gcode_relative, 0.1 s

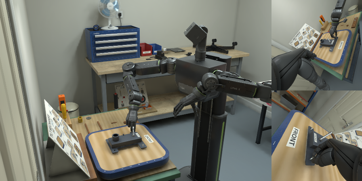R 491 -107 104, 7 -4 -100, 70 71 2, 3, tips 13 33 105, 20 49 105, 5 47 105, -8 35 51, -18 34 46. L 431 251 330, 0 0 -100, -71 70 0, 81, tips 13 10 103, 18 -89 104, 3 -90 105, -11 -90 102, -24 -88 86. Base. Camera 1275 1001 890, -55 -75 -36, -81 59 -1

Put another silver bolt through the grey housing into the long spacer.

T1 G91 G1 X0.0 Y0.0 Z0.0 A0.0 B0.0 C0.0 S0.0
